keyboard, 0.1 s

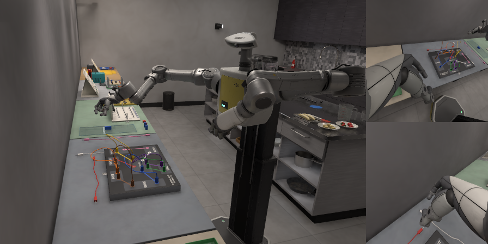R -474 491 1539, -40 79 -47, -76 0 65, 17, tips 16 27 122, 17 74 124, 7 47 80, -11 43 72. L 167 356 974, 10 73 68, 93 -31 19, 14, tips 16 -29 122, 18 -72 124, 7 -47 80, -11 -43 71. Base. Camera 759, 1 32 95, 100 -4 0

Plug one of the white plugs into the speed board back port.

R> x1 L> w1 B -5 -22 0.4
